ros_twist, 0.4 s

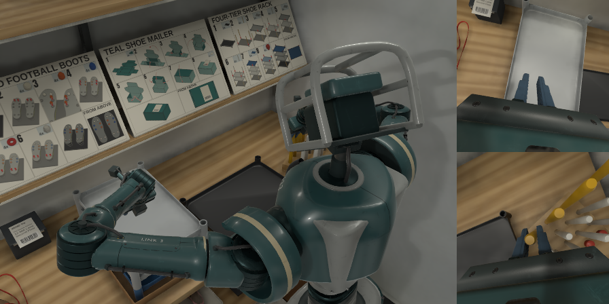R 547 -508 174, 43 -8 -90, -18 -98 0, 17. L 543 230 260, 54 -4 -84, -7 -100 0, 18. Base. Camera -310 601 1127, 60 -53 -60, -67 -74 -1

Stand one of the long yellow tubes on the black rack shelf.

right_twist: {linear: {x: 0.001, y: -0.001, z: 0.005}, angular: {x: 0.00, y: 0.00, z: 0.00}}
right_gripper: {position: 0.000}
left_twist: {linear: {x: 0.000, y: 0.000, z: 0.000}, angular: {x: 0.00, y: 0.00, z: 0.00}}
left_gripper: {position: 0.018}
cmd_vel: {linear: {x: 0.000, y: 0.000}, angular: {z: 0.000}}
